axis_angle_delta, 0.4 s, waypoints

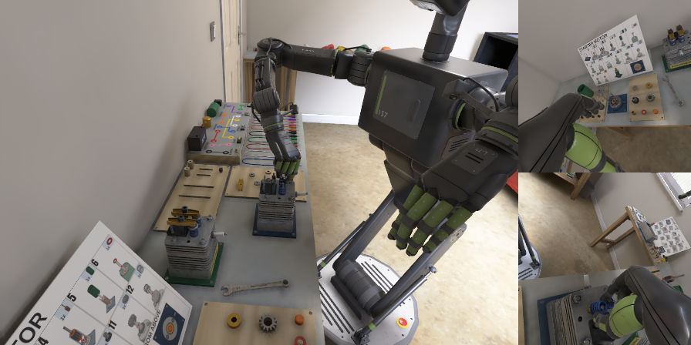R 401 -80 152, 14 3 -99, -24 97 -1, 8, tips 15 30 124, 15 62 125, 7 45 63, -10 42 56, -22 42 51. L 405 344 339, 0 0 -100, -100 0 0, 96, tips 15 12 123, 21 -106 124, 4 -106 125, -13 -107 122, -28 -104 102. Base. Camera 780 530 652, -36 -74 -56, -90 43 2

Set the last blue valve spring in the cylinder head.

right position: 0.1 0.0 -1.1; gripper: 0.0; thumb: 0.0 0.8 -0.2; index: 0.1 -0.7 -0.1; middle: 0.0 -0.1 0.1; ring: -0.1 0.0 0.1; little: 0.1 0.0 0.0
left position: 0.0 0.0 0.0
base: 0.0 0.0 0.0
